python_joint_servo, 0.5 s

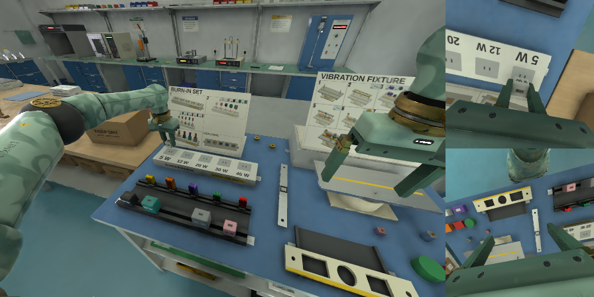R joints 137 43 -103 115 -97 110 -147, 413 -175 238, 0 0 -100, 0 100 0, 110. L joints 106 41 -110 53 132 -95 39, 624 404 51, 1 0 -100, -1 100 0, 29. Torso joints 272. Base. Camera 176 24 455, 74 22 -63, 28 -96 0
right.servo_j([2.390, 0.755, -1.802, 2.013, -1.685, 1.923, -2.558])
right.gripper.move(0.110)
left.servo_j([1.854, 0.720, -1.922, 0.932, 2.305, -1.658, 0.687])
left.gripper.move(0.029)
torso.move(0.272)
base.move(0.000, 0.000, 0.000)

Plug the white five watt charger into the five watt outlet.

left.servo_j([1.816, 0.734, -1.916, 0.937, 2.274, -1.614, 0.662])
left.gripper.move(0.000)
